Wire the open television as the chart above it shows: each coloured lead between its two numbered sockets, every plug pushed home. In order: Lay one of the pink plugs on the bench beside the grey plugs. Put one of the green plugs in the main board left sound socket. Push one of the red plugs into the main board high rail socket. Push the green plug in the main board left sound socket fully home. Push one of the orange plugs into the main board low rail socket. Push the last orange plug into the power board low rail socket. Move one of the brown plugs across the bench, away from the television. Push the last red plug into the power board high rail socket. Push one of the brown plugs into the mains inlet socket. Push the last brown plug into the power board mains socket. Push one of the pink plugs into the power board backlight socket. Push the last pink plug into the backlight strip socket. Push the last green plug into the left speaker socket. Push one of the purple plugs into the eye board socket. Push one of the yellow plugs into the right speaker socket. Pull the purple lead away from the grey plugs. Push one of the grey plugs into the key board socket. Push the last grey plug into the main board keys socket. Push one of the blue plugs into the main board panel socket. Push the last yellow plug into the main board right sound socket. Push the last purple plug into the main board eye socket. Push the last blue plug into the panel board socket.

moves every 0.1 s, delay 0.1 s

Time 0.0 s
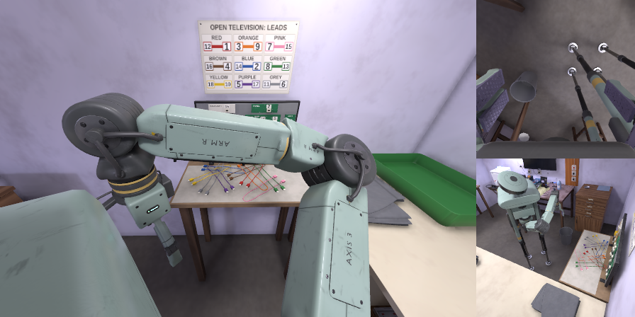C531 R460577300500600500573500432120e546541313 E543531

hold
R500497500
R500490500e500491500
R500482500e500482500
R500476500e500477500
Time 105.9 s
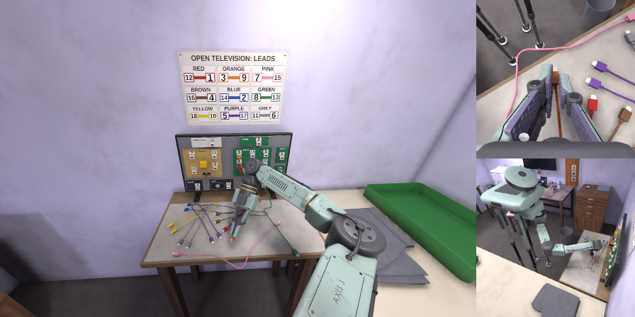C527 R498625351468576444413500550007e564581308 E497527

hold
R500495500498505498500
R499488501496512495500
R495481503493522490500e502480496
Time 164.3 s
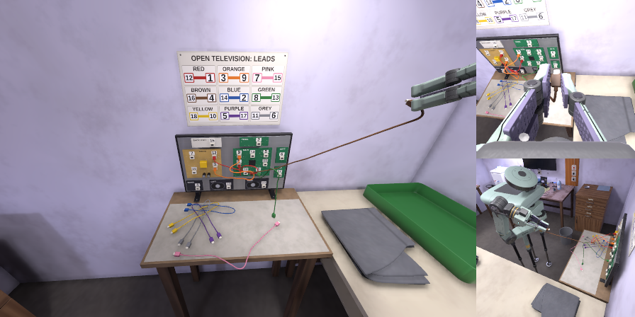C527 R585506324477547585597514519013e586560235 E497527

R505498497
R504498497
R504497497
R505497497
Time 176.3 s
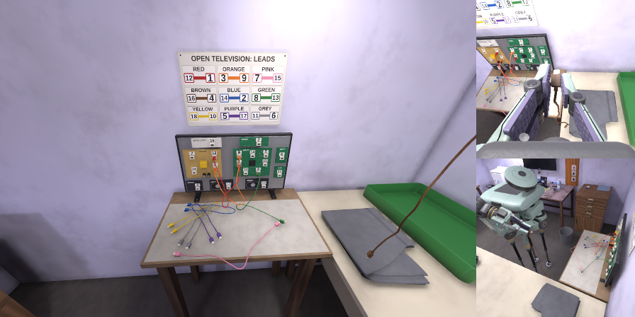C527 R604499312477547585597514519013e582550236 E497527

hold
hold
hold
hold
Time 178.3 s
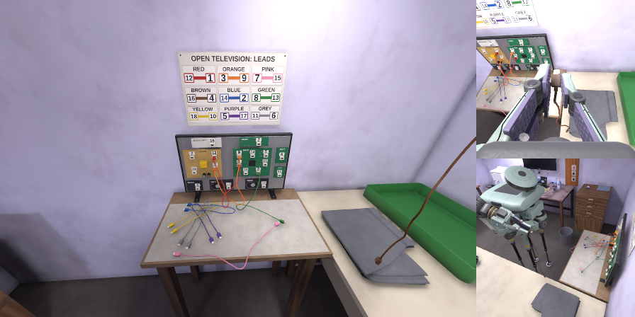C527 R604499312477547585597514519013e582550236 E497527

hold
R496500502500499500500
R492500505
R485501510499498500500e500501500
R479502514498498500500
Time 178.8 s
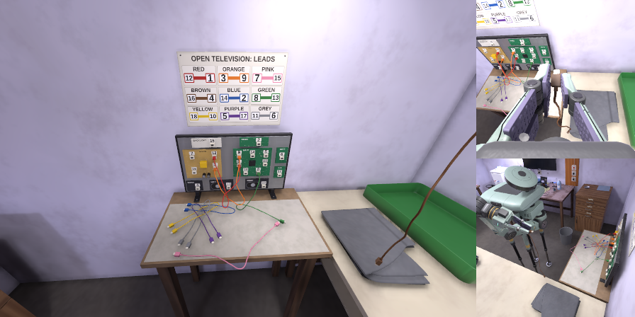C527 R602499313476547585597514520013e582550236 E497527

R471503518498497500500
R466504522497496499500
R462504525497495499500
R461504525497496500500e500499511
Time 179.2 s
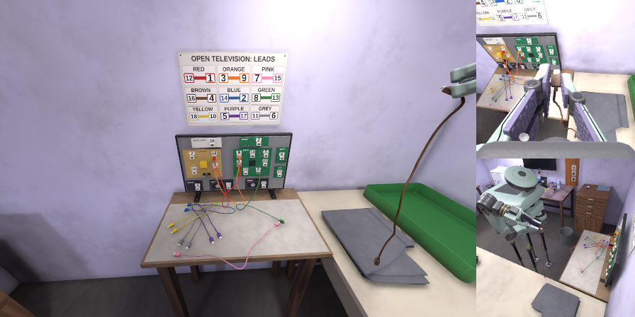C527 R591500321473550582596514523013e583551239 E497527

R461504524498496500500e500498511
R461503524498495499500e499497514
R460504526497495499500
R460504526497496499500
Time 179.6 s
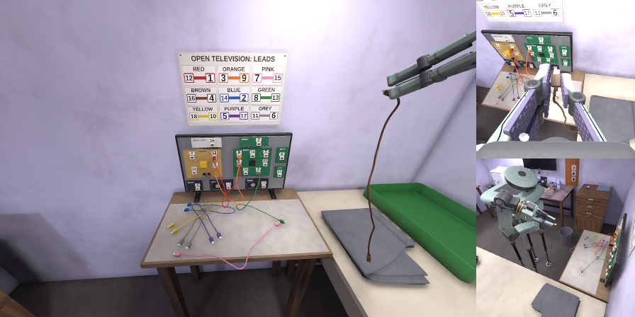C527 R574502331468553578595514529013e583550244 E497527

R460504525498496500500
R461504524498496500500e496494518
R461504525497495499500e494491518
R460504525497495499500e493490521
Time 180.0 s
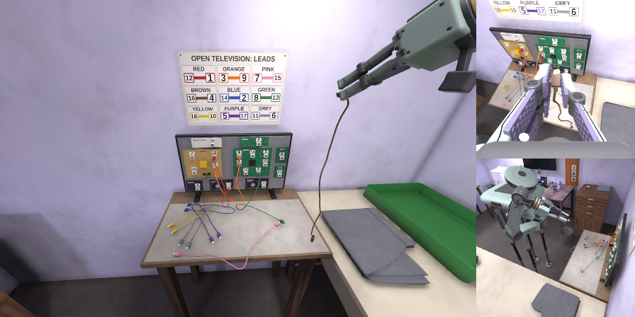C527 R558504342465557574593514534013e582548252 E497527

R462505524498496499500e493492521
R465506522498497499500e493494519
R466506519498496499500e493494519
R467508517498496499500e494495517
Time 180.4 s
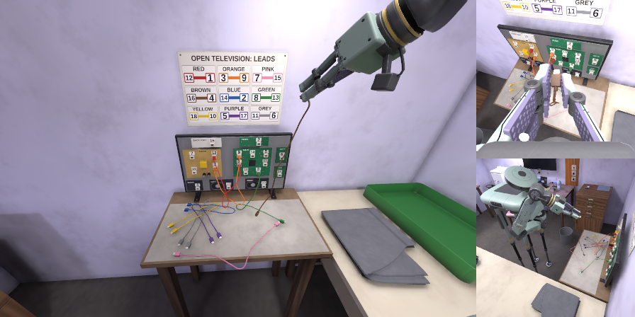C527 R541506352461560570591514539013e578544261 E497527

R470509515498497499500
R472509513498497499500
R474510512499497499500
R474511511499497500500
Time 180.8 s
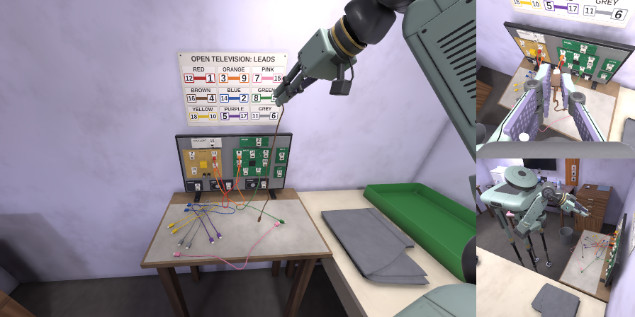C527 R528510359459563565589514543013e576543268 E497527

R474511511498497500500e495505521
R474512510498496499500e494507523
R475515509498496499500
R477516506498497499500
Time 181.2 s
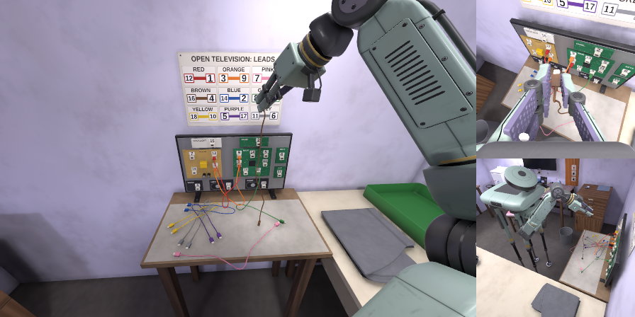C527 R517515364456565562587514547013e574544276 E497527

R480518504498497499500
R480521502498496499500
R480524501498496499500
R480524500498496499500e502509505
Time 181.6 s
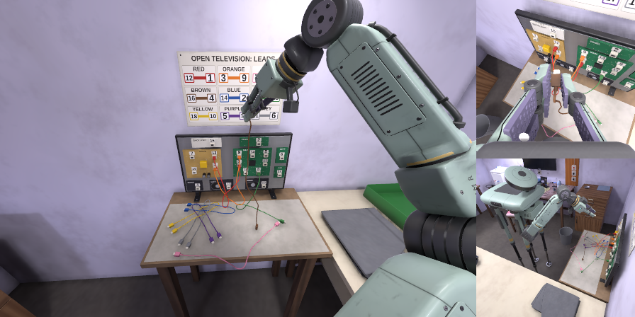C527 R508522366454568558585514551013e573547281 E497527

R479526499498497499500e503509503
R478529499499497499500e503510504
R475532499499498499500e502511505
R474533499e501511506
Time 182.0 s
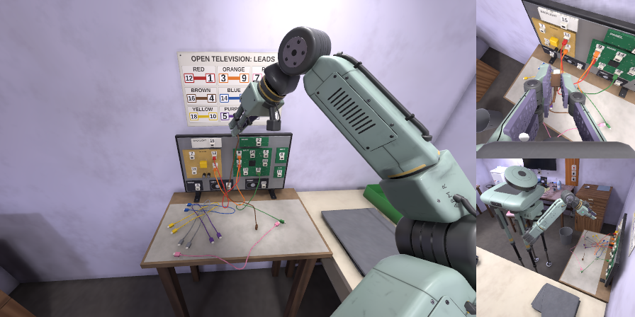C527 R499534366453570554583514554013e574551283 E497527

R472534499498499500500e500509507
R472535498e500509507
R471536498499500499500e499508508
R470538499e498506508
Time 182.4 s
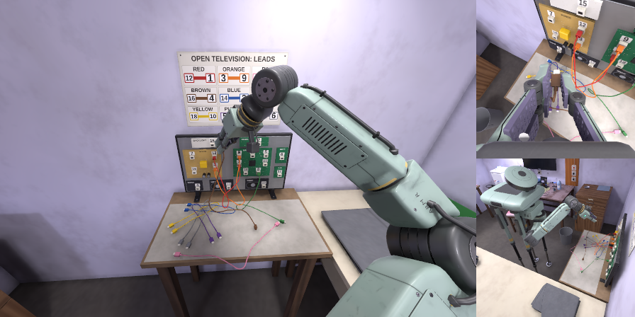C527 R487548365453571552582514555013e574555286 E497527

R471539500499502499500e497503508
R473540500499504500500e495501508
R473542501499507500500e494499509
R473544502499509500500e490494511
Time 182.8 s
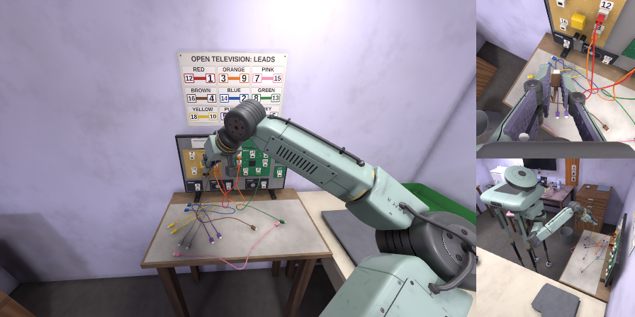C527 R475565365456572553584514552013e573557289 E497527

R473546503499511500500e487491514
R474546504500511500500e484491517
R475547507500512500500e479495524
R479543509500512500500e479511531
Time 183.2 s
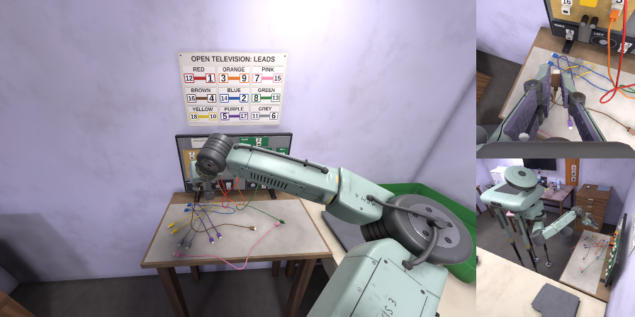C527 R463585367464573558591514539013e568554295 E497527

R488526506500508500500e485516524
R496509502
hold
hold
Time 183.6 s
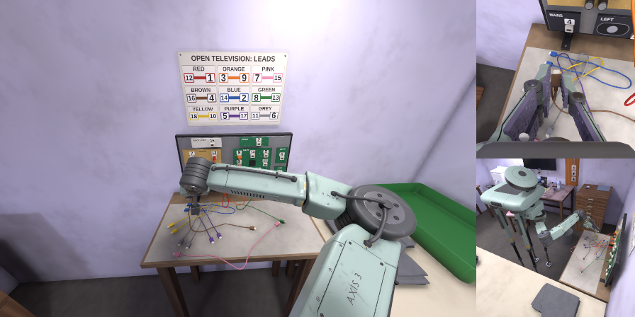C527 R458596369471573562595514528013e562558304 E497527

hold
R493518511499505500500
R487535521499510500500
R486541529500511502500e477514526
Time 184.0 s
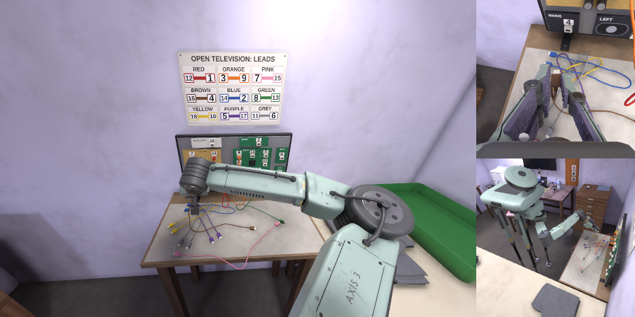C527 R457599371472573562596515526013e560559306 E497527

R490537534502510504500e481519522
R494530535502507505500e486522517
R495525535502505505500e489524514
R497517531502503504500e494520509
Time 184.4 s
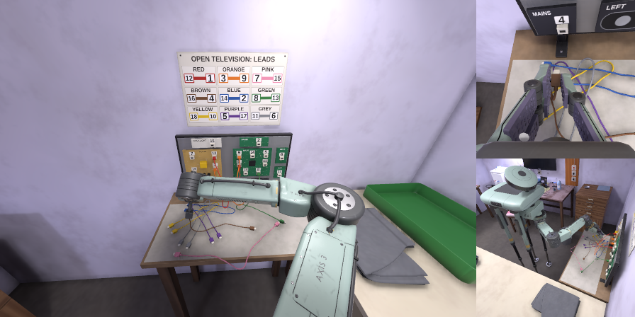C527 R452614384478572566597519513013e552566316 E497527

R498509525502501504500e495514506
R499503517e497506503
R500501511
R500500505500500500500
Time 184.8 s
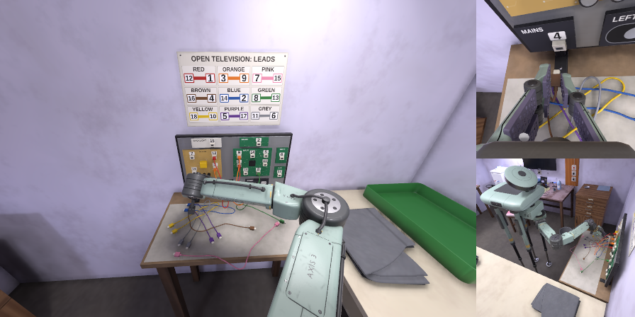C527 R451619395476569568597524510013e550572319 E497527

R500500502
hold
hold
R501500507499502500500
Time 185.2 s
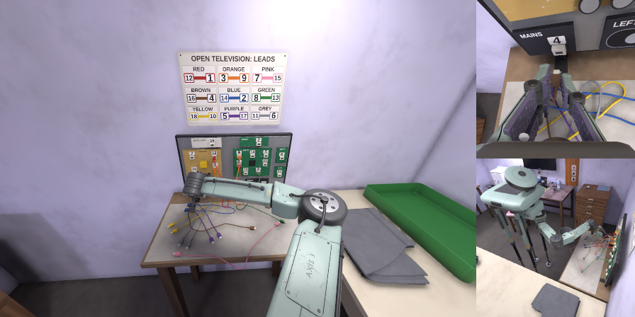C527 R451619396476569568597524510013e549572319 E497527

R501499513499503500500
R500499513499502500500
R499500509
R500500507
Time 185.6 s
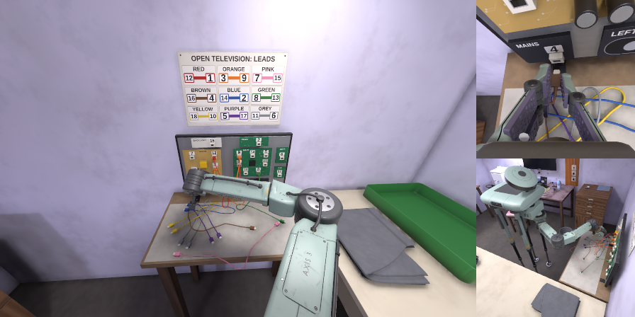C527 R451618400478570568597524507013e547572320 E497527

R500500506
R500500505
R499500504
R499500503
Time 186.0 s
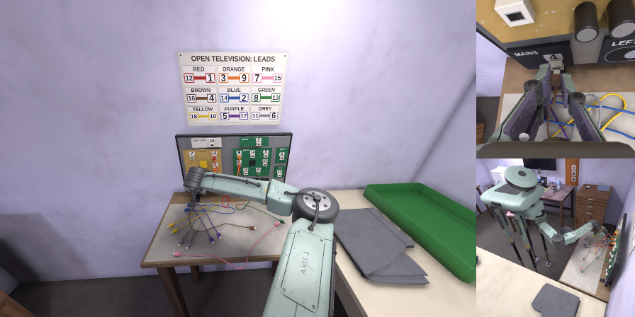C527 R451618403478570568597524507013e546573321 E497527

R500500503
hold
hold
hold
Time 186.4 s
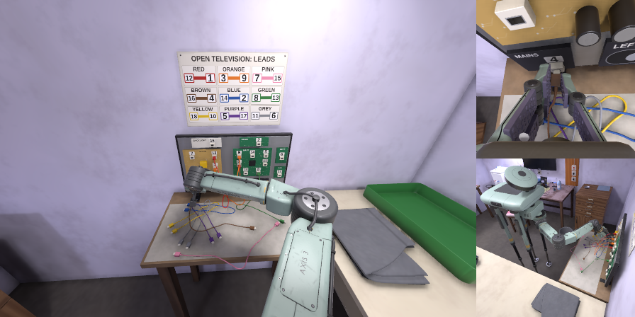C527 R451618404478570567597524508013e546573321 E497527

R500500503
R500500504
R500501504502501500500
R500501505504501501500
R500501506504501501500e500500500
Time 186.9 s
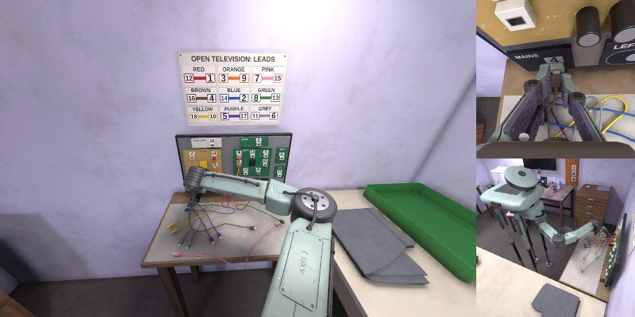C527 R451619404478570568597524507013e545573322 E497527

R500501507504501501500
R500501507
R500501508
R500501508
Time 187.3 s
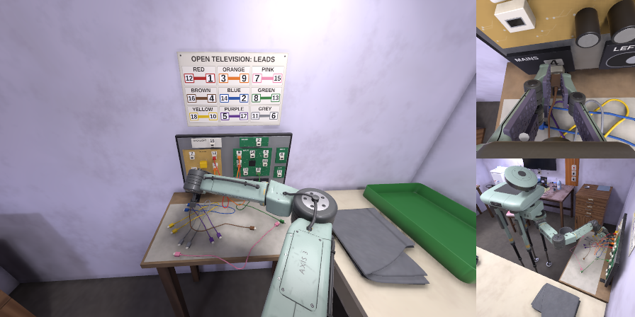C527 R451619405478567571597524507013e546573322 E497527

R500501508
R500501510
R499501511
hold
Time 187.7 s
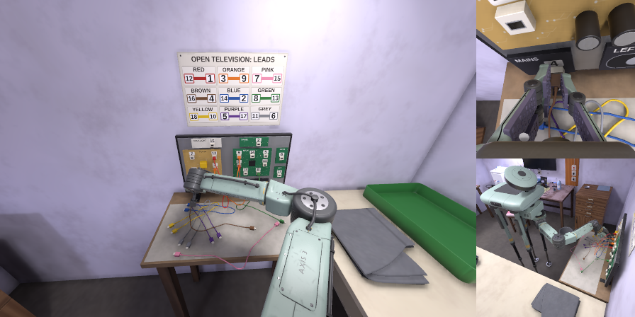C527 R451618405478568570597524507013e545573322 E497527

hold
R500502508501500500500
R500501506500500500500
R500501504
R500501503
